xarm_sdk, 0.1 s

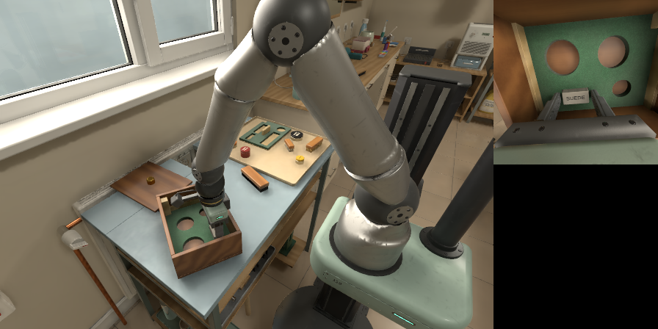R 171 -366 35, 0 0 -100, -51 -86 1, 59. Base. Camera 515 -13 625, -66 -46 -60, -57 82 -1
arm.set_servo_cartesian([171.1, -366.4, 34.6, 179.7, 0.0, -30.4])
arm.set_gripper_position(455)
base.move(0.0, 0.0, 0.0)

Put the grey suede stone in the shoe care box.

arm.set_servo_cartesian([170.6, -366.1, 34.6, 179.7, 0.0, -30.3])
arm.set_gripper_position(494)
base.move(-0.2, 0.0, 0.0)
